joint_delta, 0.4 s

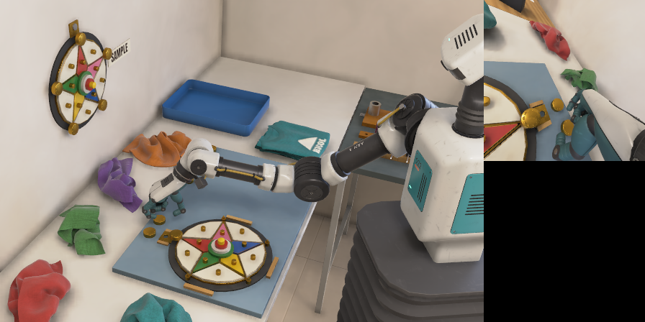R joints 37 18 65 26 -67 -18, 615 -364 856, -1 1 -100, 99 16 -1, 29, tips 16 16 107, 16 77 107, 7 43 74, -10 40 66, -21 39 59. Torso joints 381. Base. Camera 621 958 1938, -14 -82 -55, -99 13 5

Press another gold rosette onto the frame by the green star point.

R568516355531562431501t500500500i500500500m500500500r500500500l500500500 B500500500
